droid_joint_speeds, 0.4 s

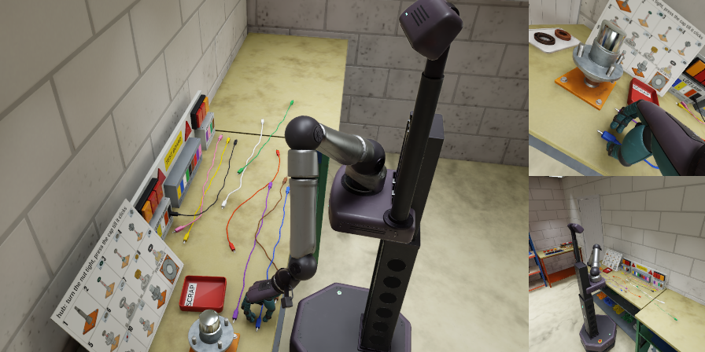R joints -53 55 27 101 87 -50 -37, 296 467 891, -1 11 -99, 100 7 0, 22, tips 15 28 124, 24 65 125, 6 65 125, -10 40 66, -21 39 59. Torso joints 767. Base. Camera 84 1267 2070, 19 -76 -62, -97 -24 0

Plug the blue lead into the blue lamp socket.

[-0.02, 0.06, -0.02, -0.02, -0.05, 0.00, 0.05, 0.79, 0.002, 0.006, 0.000, 0.000, -0.008, 0.000, -0.002, -0.005, 0.000, 0.000, 0.000, 0.000, 0.000, 0.000, 0.000, 0.000, 0.000, 0.000, 0.000]
